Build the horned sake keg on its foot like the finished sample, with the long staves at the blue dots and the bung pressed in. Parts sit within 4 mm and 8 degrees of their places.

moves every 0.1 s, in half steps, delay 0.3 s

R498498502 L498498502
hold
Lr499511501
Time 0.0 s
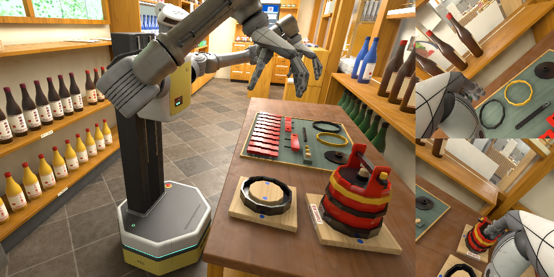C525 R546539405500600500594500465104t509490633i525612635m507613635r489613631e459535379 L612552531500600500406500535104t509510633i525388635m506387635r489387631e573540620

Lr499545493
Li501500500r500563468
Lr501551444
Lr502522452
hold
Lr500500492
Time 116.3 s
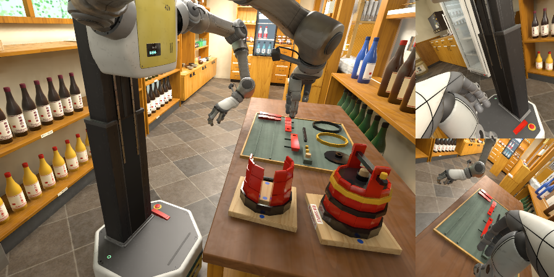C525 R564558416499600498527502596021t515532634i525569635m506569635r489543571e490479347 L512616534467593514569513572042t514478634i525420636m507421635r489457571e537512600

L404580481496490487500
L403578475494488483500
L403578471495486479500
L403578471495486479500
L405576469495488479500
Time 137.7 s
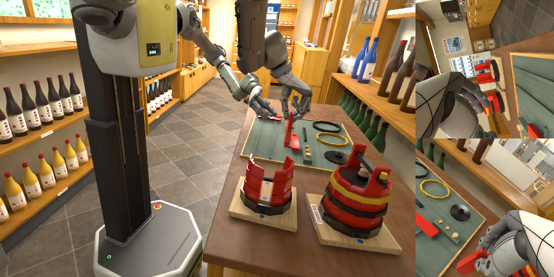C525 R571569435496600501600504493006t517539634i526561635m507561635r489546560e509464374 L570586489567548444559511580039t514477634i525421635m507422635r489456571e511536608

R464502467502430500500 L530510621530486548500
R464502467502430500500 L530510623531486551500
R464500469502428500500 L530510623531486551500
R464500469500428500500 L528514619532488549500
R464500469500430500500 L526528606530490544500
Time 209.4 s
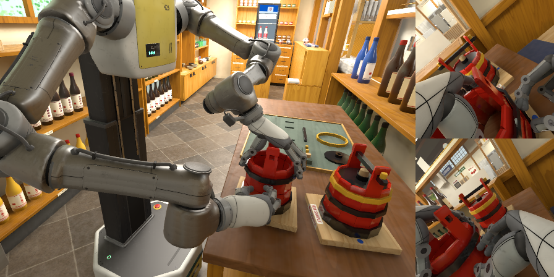C525 R535595370529532590595500469021t516532634i526569636m507569636r489543571e416548339 L546590385504600501404503529104t507525626i526375627m507375627r488376626e551528475

Lt499508492i500495496m500496496r500493493
Lt500505496
Lt500503498
hold
hold
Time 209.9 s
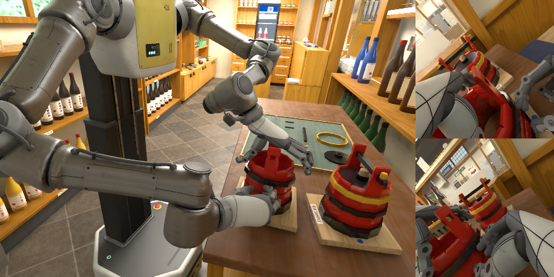C525 R535595370529532590595500469021t516532634i526569636m507569636r489543571e416548339 L546590385504600501404503529104t506536617i525358612m507357612r489358610e551528475

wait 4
R500500502 L497494504
R500506502 L497482504
R499512504 L499470504
R497514504 L500458502
R498514502 L500448502
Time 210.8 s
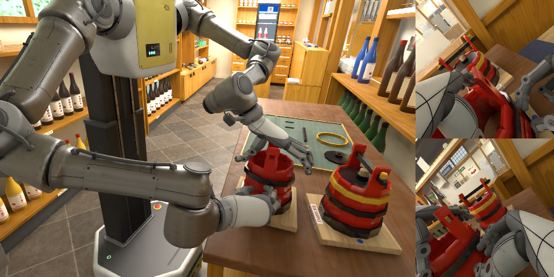C525 R535596370529532590595500469021t516532634i526569636m507569636r489543571e416548339 L546589385504600501404503529104t506539615i525357612m507358612r489357608e551528475

R498514502500500500500 L500440502e510468497
R500512502 L499436504e511464495
R498510500 L499434504e509462493
R496508497 L498436502e511444491
R495508493 L498436502e515422492
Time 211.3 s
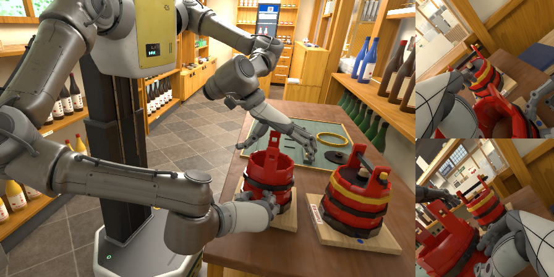C525 R535600370529531590595500470021t516532634i526569636m507569636r489543571e416551341 L546578385504600501404503529104t506539615i525357612m507358612r489357608e553523475

R494502483 L500438502e513414492
R487486462 L500444502e507436493
R483462449 L497456504e503466496
R481436447 L497476504
R484418451
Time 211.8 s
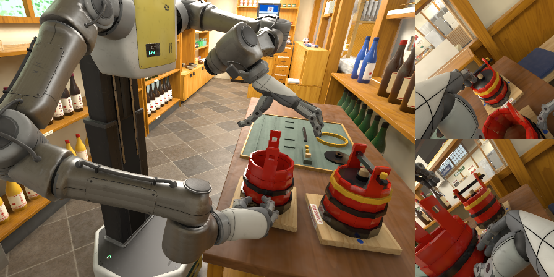C525 R535602367529531590595500469021t516532634i526569636m507569636r489543571e417553342 L546562385504600501404504529104t506539615i525357612m507358612r489357608e557506474

R486430466
R491450477e494468483
R495474491
hold
hold
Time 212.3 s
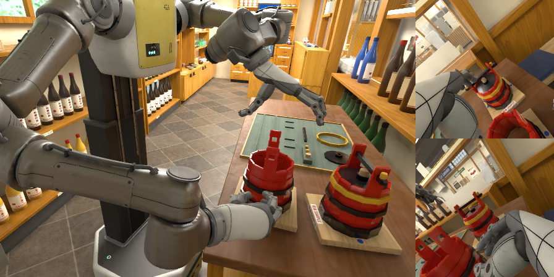C525 R530587355529532590595500469021t516532634i526569636m507569636r489543571e412543336 L546556385504600501404503529104t506539615i525357612m507358612r489357608e557502474

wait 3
R499498504
hold
R499496504
R499496504
hold
R498498502496500497500 L503498508t500499501i500503503m499502503r500502503
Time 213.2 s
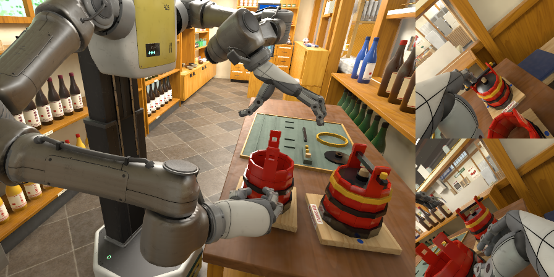C525 R530584353529531590595500469021t516532634i526569636m507569636r489543571e411541335 L546556385504600501404503529104t506539615i525357612m507358612r489357608e557502474

R498494498489498494500 L511502520500496500500t501495503i500507506m499506506r500506506
R499490492479498489500 L523508537500492502500t501492507i500510509m500509509r500509508
R500486488470498482500 L532512561500488502500t500493507i500506505m500510509r500506505
R498486486463496479500 L540516578500484500500i500505504m500505504r500505505e529512556
R498486486461496479500 L546520591500480500500t500496504i500504504m500504503r500505504e531512569
